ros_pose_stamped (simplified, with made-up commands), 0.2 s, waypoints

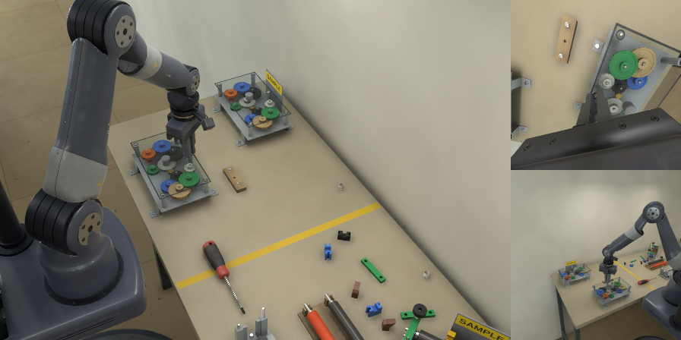R 397 266 910, -1 0 -100, -80 -61 1, 8. Base. Camera 78 -800 1907, 31 65 -70, 90 -43 -1
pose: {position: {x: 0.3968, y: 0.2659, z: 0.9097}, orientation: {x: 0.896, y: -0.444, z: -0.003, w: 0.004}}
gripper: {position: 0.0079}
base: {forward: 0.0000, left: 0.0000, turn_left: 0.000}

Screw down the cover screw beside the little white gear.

pose: {position: {x: 0.3967, y: 0.2660, z: 0.9100}, orientation: {x: 0.767, y: -0.641, z: 0.000, w: 0.004}}
gripper: {position: 0.0000}
base: {forward: 0.0000, left: 0.0002, turn_left: 0.000}
